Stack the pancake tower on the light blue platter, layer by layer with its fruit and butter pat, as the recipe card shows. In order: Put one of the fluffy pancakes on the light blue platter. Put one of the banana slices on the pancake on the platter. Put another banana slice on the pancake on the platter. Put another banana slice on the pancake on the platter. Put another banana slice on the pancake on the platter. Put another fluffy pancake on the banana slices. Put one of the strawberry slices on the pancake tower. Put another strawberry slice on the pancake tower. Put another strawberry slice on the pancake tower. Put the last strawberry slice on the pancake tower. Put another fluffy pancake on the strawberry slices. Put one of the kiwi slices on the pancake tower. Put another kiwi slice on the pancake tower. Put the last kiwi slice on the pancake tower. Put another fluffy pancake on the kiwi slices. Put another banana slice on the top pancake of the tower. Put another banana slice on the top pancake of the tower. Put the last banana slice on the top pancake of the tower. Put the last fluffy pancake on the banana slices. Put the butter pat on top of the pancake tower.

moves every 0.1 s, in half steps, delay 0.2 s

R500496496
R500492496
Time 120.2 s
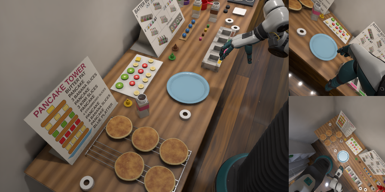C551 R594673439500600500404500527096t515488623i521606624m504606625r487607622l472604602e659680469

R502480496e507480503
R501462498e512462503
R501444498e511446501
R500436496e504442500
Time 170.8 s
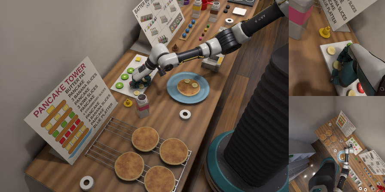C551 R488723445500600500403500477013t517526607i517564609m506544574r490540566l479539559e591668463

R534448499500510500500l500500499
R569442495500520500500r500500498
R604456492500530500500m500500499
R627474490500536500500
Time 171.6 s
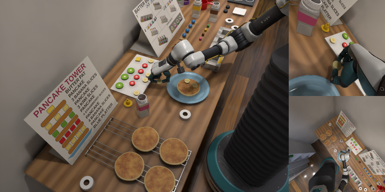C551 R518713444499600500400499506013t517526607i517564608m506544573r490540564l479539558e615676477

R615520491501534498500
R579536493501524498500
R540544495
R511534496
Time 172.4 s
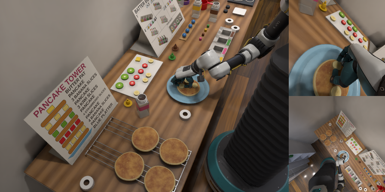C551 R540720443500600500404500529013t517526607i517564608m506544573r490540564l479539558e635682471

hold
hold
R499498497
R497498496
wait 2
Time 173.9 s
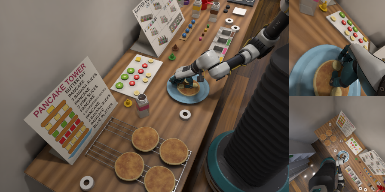C551 R539720442500600500404500529025t516519607i516574607m506544574r490540566l479539559e635682471

R500494500
R495472506500498500500
R487452518500496500500
R467450546500488500500
R448468572500482500500
R432484592500478500500
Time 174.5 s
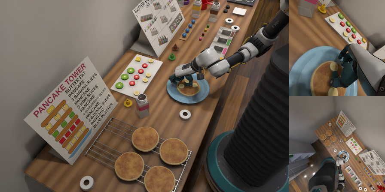C551 R538716444500600500404500528025t516519607i516574607m506544574r490540566l479539559e632681474

R430494595500478500500
R431498593500476500500
R432500592500476500500
R432500592499476502500
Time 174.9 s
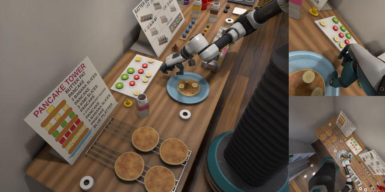C551 R525713462500600500401500513025t516519607i516574607m506544574r490540566l479539559e617660503

R431500593499478502500
R430502595501478503500
R432508592501478503500
R448522572500482500500
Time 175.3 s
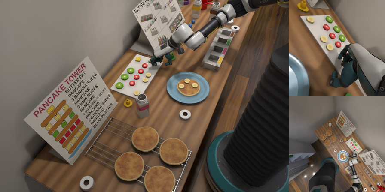C551 R512714479501600500400501497025t516519607i516574607m506544574r490540566l479539559e608646511

R463530549500488500500
R483524523500494500500
hold
hold
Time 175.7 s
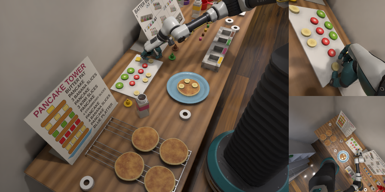C551 R502718492501600499401500487025t516519607i516574607m506544574r490540566l479539559e603649506

hold
hold
hold
R501516498502498501500t501504500i501495500
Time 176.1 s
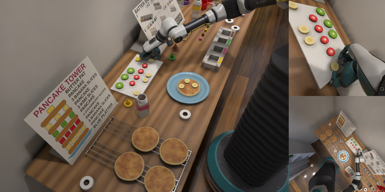C551 R502719493500600500401500486025t516519607i516574607m506544574r490540566l479539559e603649506

R503530499
R504528497i501495500
Rt500503499i500495500
Rt500503500i500495501
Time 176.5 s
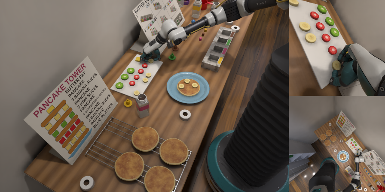C551 R502723493500600500401500485019t517523607i517569607m506544574r490540566l479539559e603653503

Ri500496501
R503500499t501503500i501495500
R503500499t501504500i501495500
Rt501505500i501495500
R504496497t500501499i500499499
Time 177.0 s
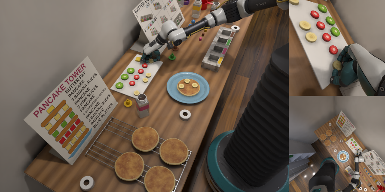C551 R501723493499600500401500485013t517526607i518564608m506544574r490540566l479539559e603653503

R511474490t500501499i500499499m500500499r500500499l500500499
R521452475i500498499m500500498
R542446445r500500498
R564460417
R579476400
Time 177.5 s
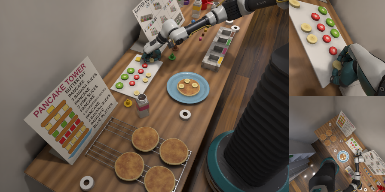C551 R504718490500600501401500485013t517526607i518565608m506544573r490540565l479539559e606647509

R580484398
R580490397
R579492396
R579492396
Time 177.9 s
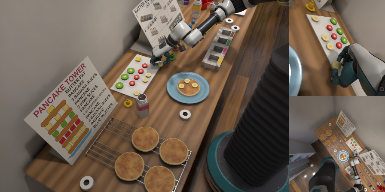C551 R518714473499600501401499485013t517526607i518564608m506544573r491540564l479539558e613646513

R578492398
R578494398
R577498399
R574508400
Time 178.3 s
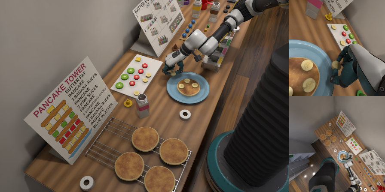C551 R533713454499600501401499486013t517526607i518564608m506544573r491540564l479539558e624663503

R568520408
R546536436
R524544467
R506534492
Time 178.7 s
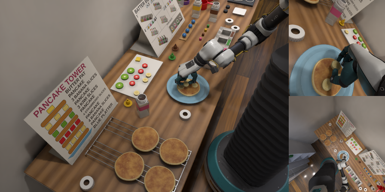C551 R547715436499600500401499485013t517526607i518564608m506544573r491540564l479539558e640680479

hold
hold
hold
hold
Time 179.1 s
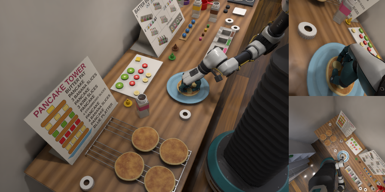C551 R548721435500600500401500485013t517526607i518564608m506544573r491540564l479539558e642681476

Ri500499499
Rt499498500i499503500m500500501r500500501
Rt499496500i499507500l500500501
Rt499495500i499508500m500500502r500500502
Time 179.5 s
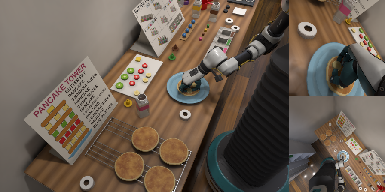C551 R548721434500600500401500485013t517526607i518565608m506544573r491540564l479539558e642681476

Rm500500501
hold
hold
hold
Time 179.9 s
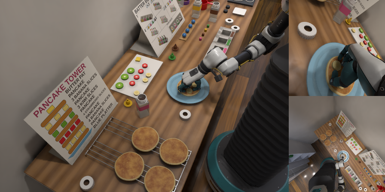C551 R548721434500600500401500485022t516521607i516573608m506544574r491540566l478539559e642681476

R499486497
R499464497
R499442497
R501432498
R501442498
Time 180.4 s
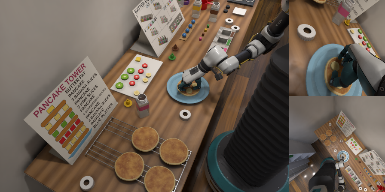C551 R548717434500600500401500485023t516521607i516573608m506544574r491540566l478539559e642681477

R501466498500500500500
hold
hold
hold
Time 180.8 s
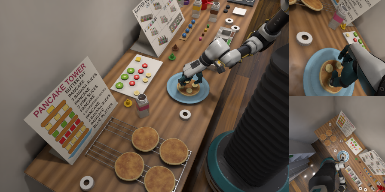C551 R548708435500600500401500485023t516521607i516573608m506544574r491540566l478539559e638680480

Rt500500501i500501502m500500501
Rt501495508i500507510m499501511
Rt501484516i501519516m498510532
Rt501474515i505527513m499539546
Rt500473507i507522505m501559537
Rt498483501i506509501m502544518
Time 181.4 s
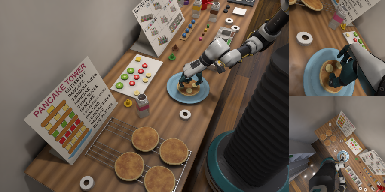C551 R548708435500600500401500485054t517505622i517594624m504554608r491540566l478539559e638680480

Ri503504499m502525502
Rm500511500
hold
Rm500504500
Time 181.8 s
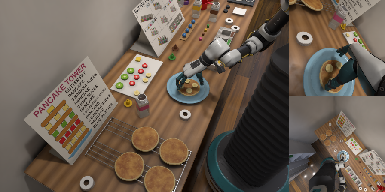C551 R548708435500600500401500485096t516488623i523603625m506603625r491540566l478539559e638680480

R497492483498494504500t500511501i501490500m500489499
R490480460497484510500
R483474434495474515500t500514501m500489500
R480478422496466518500t499512500i500492499m500488500
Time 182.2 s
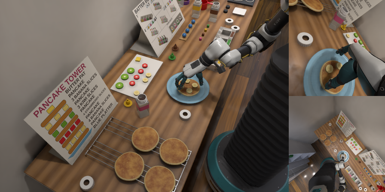C551 R548707432497600499402497481083t516497624i524593626m506597625r491540566l478539559e639681478

R479486414495464520500t500512500i500489500m500488500
R477488414492462521500t500511500i500489500m500488500
R477490414490462522500t500504500i500499500m500499500
R476490415489462519500t501514498i499494499m500494499r500501498l501500498
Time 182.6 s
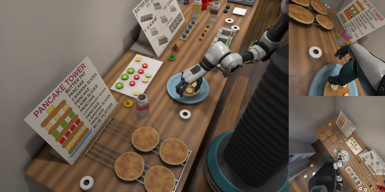C551 R543704416486599494410484460057t515511625i524582626m506583625r491540566l478539559e639684464

R476490415487462518500t500499500i500499500m500499500r499500500l501500500
R476490415487462518500t500511499i499491500m500492499r500500499l500500499
R476494415485462517500t499497500i500499500m500498500r500500501l500500501
R476494415483462516500t500498500
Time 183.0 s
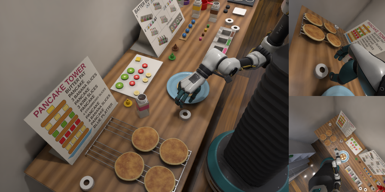C551 R538702400477596482425471441046t515517624i523578625m506579625r490540566l479539559e636685456

R475496417483462516500
R473496416481462516500
R473500416481462513500
R475504417481462511500
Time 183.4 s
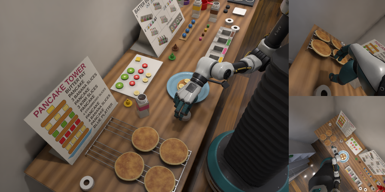C551 R534702383474590466445457428047t515516624i523578625m506578625r490540566l479539559e629685451

R476514424482464509500
R481526438483470507500
R487528458487480505500
R494516480
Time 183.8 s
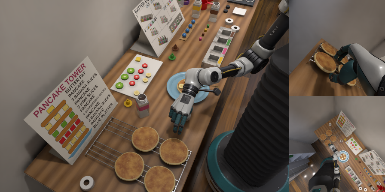C551 R529704368478584450466445424047t515516624i523578625m506578625r490540566l479539559e618683446

hold
R504498500
hold
hold
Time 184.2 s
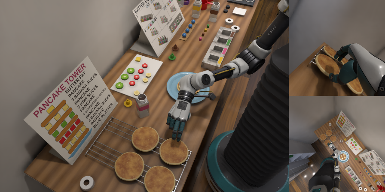C551 R528707366479582446469442424047t515516624i523578625m506578625r490540566l479539559e615682445

hold
hold
R502500501
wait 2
R503496499
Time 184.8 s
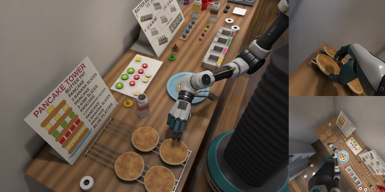C551 R528707366479582446469443424047t515516624i523578625m506578625r490540566l479539559e615682445

hold
R504500497
R501512494502498501500
R501526489
R497534488501498503500
R498536486
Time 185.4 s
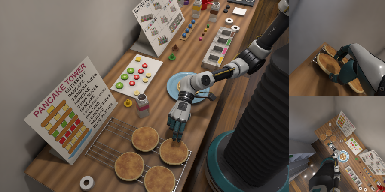C551 R528709365479582447470443424047t515516624i523578625m506578625r490540566l479539559e615682444

R496528485
R496518480
R494506480
R492498479
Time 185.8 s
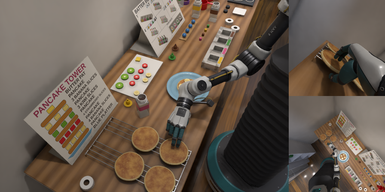C551 R527716362479582447471443423047t515516624i523578625m506578625r490540566l479539559e614681442

R496496485
hold
hold
hold
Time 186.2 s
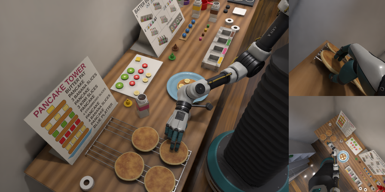C551 R526716359479582447470443423047t515516624i523578625m506578625r490540566l479539559e612680439

hold
hold
R502496501
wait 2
R502496501500502500500t500505500i500495500m500496500
R502494501
R504492502
R504492502t500504500i500496500m500496500
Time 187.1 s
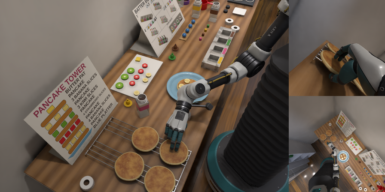C551 R526716360479582447470443424043t515518624i523575625m506576625r490540566l479539559e612680439

R505494504i500496500
R503494504t500504500i500496500m500496500
R503492504t500504500i500496500m500496500
R504492502t500504500i500496500
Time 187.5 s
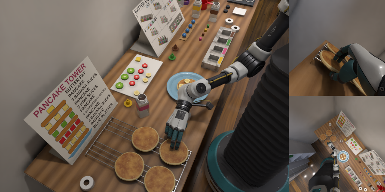C551 R526715360478582447470443424034t515522624i523570625m506571625r490540566l479539559e613681440

R505494503t499504500i500496500m500496500
R505494503t499504500i500496500m500496500
R503492504t500504500i500496500
R503492504t500504500i500496500m500496500
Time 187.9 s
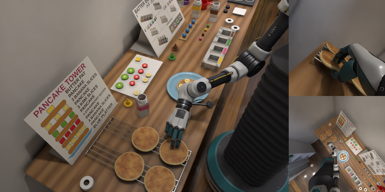C551 R526714361479582447470443424025t515526624i523565625m506567625r490540566l479539559e613681440

R503492504t500504500i500496500m500496501
Rt500504500i500496500m500496501
Rt500505500i500496500m500496500
R503496499t500505500i500495500m500494500
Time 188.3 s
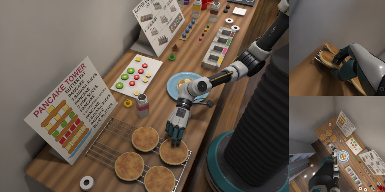C551 R527713362479582447470443424015t515531624i523560625m506562625r490540566l479539559e614681441

Rt500505500i500495500
R503494499t500506500i500495500m500495500
R502480496t500506499i500494499m500494499
R499462493t500507499i500493499m500493499
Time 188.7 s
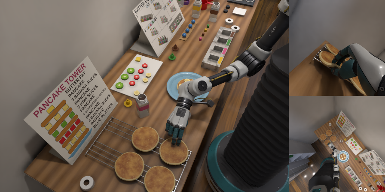C551 R527713362478582447470443424007t515535625i524556626m506557626r490540566l479539559e614681441

R496438485t500508499i500493499m500493499
R494424480t500503499i499493499m500493499
R491416469t500506498i498496499m500496498
R489416464t501508498m500496498r500500499l500500499
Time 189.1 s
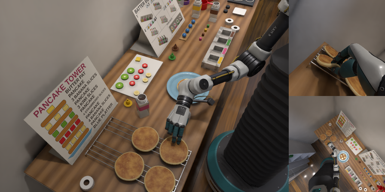C551 R526706360478582447470443424002t515536626i525552626m506553627r490540566l479539559e613681439

R490412466i499497499r500500498
R493412481500502500500
R498420514500510500500
R502434547500518500500
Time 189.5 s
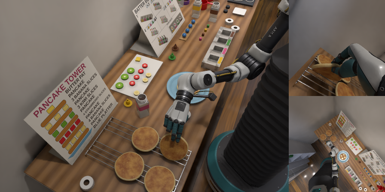C551 R524690354479582447470443424001t515536626i524552626m507552627r490540565l479539559e610678432

R504460580500528500500
R505482596500532500500
R509496606500536500500l500500499
R514498611500538500500
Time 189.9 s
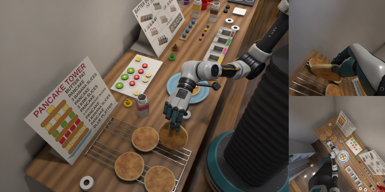C551 R523680364472582450460443428001t515536626i525552626m507552627r490540564l479539558e614681439

R520500611500540500500
R527500615500542500500
R535500617502542501500
R540500615502542501500
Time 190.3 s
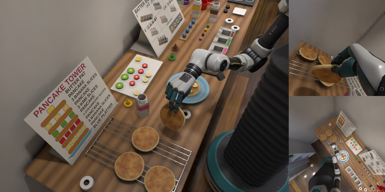C551 R525680386461582458443443441001t515536626i525552626m507552627r490540564l478539558e624684456

R546500613502542501500
R550502613500542500500
R554502610500542500500
R558502605502542501500
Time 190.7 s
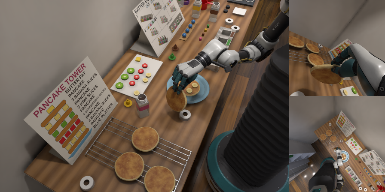C551 R532680408451582471429443458001t515537626i525552626m507552627r490540564l478539558e638682474

R566500598502542501500
R570500591502542501500
R565502578502538501500
R556502564502532501500
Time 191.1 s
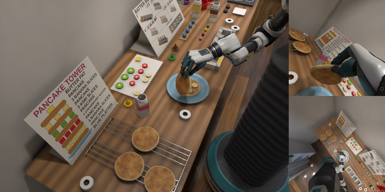C551 R543680429445582484421443478000t515537626i525552626m507552627r490540564l478539558e650673492

R541506548502524501500
R528506533501516498500
R514506518501510498500
hold
